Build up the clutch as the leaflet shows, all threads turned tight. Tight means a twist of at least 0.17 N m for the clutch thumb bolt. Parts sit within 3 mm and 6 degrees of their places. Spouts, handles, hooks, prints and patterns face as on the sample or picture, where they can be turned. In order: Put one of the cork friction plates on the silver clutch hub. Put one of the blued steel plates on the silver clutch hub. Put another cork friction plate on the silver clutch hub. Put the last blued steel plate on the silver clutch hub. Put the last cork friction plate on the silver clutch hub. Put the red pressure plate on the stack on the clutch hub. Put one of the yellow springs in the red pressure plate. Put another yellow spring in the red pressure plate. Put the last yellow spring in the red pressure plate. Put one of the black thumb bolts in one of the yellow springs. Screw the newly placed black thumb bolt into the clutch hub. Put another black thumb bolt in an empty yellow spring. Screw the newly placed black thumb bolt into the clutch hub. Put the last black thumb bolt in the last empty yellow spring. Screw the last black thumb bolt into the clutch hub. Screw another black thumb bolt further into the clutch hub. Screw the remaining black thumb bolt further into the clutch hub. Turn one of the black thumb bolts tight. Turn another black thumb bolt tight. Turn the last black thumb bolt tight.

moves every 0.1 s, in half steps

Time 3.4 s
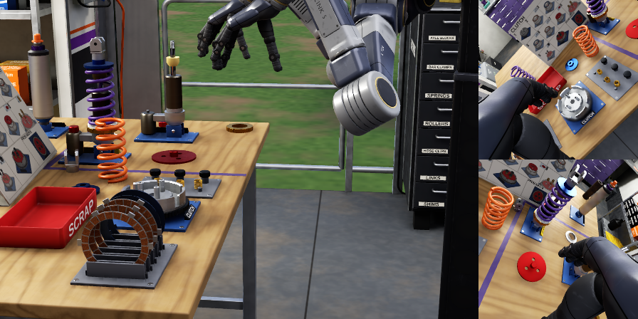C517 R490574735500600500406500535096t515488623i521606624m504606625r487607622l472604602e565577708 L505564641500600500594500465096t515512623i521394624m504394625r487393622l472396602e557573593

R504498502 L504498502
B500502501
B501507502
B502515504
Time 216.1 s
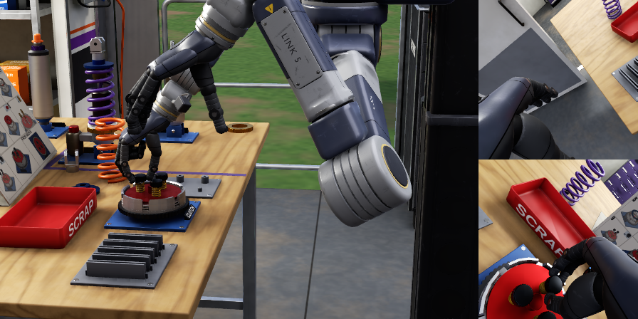C517 R448623646500600500401500486020t515529624i524565626m506564626r490540566l479539560e506532711 L480564520500600500599500486096t515512623i521394624m504394625r487393622l472396602e540574485

R501498498500576500500t501510497i499494498m500496498
R501498498500600500500t502511497i499493498m500495498r500500497l501500497e446550447
R500498500499610502500t503513496i499492498m500494498r500500497l501500497
R498498499502612501500r500500497e443546423
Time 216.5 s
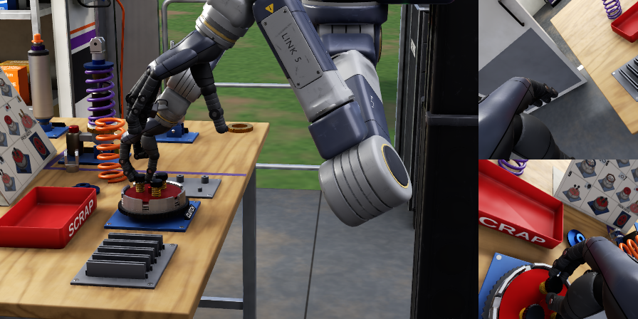C517 R448624646500600499414501551018t514531624i524564625m506563624r490540562l479539556e497542702 L480564520500600500599500486096t515512623i521394624m504394625r487393622l472396602e540574485

R498496499502612501500t504513496r500500497l500500498
R500496500502612501500t504512497i499494498m499496499r500500497l500500498e461546421
R500496500502612501500l500500498
R500496500502608501500t503508498i499496499m500497499e479536435
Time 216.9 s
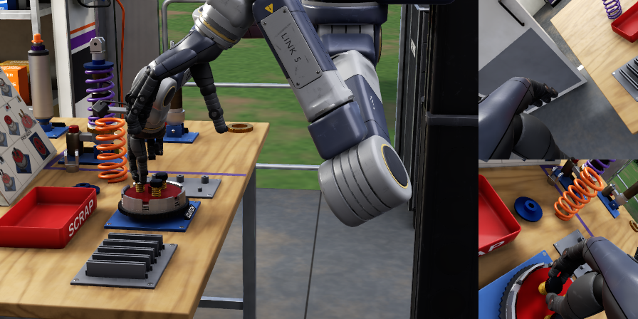C517 R448624646500600500480500598018t513530624i524563625m506562625r491540559l479539554e488552686 L480564520500600500599500486096t515512623i521394624m504394625r487393622l472396602e540574485

R500496500502588501500t501503500i500498500m501499500r500500501l500500501
R499496502500560500500t500499500i500501500m501501500e491504470
R501498503499512502500t500498500i500502500m500502500e491480490
R501498503500466500500t500497499i500503499m500503499
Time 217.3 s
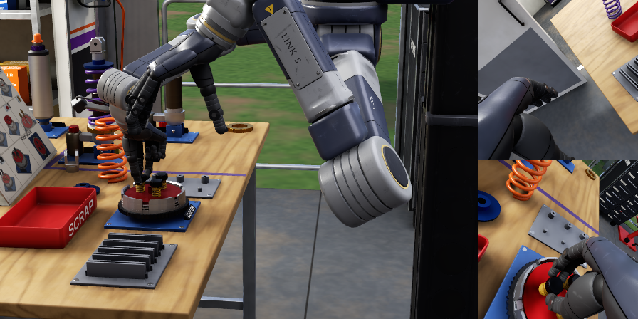C517 R448623646500600500521500598021t513529624i524565626m507564625r491540560l479539554e486553679 L480564520500600500599500486096t515512623i521394624m504394625r487393622l472396602e540574485

R501498503500426500500t500497500i500503500e508472534
R501498503500402500500m500502500e514462549
R504498502500394500500t501498500i500502500m500502500r500500502l500500502
R504500502500392500500
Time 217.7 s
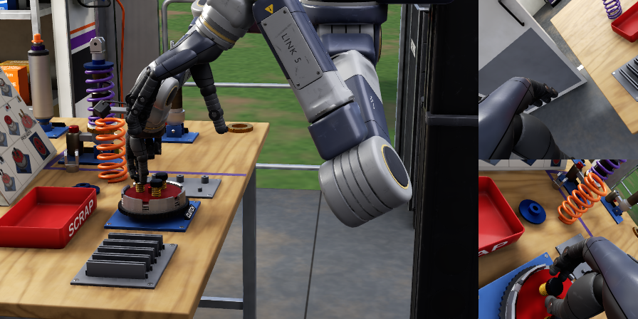C517 R448623646500600500455500589027t513526624i524568625m507567625r491540560l479539555e489546689 L480564520500600500599500486096t515512623i521394624m504394625r487393622l472396602e540574485

R504500502498390499500t502499500m500501500
R504500502498392499500r500500502l500500502e552460578
R503498503500392500500e555450570
R503498503500394500500t501503500i500497500m500497500r499500504l500500503
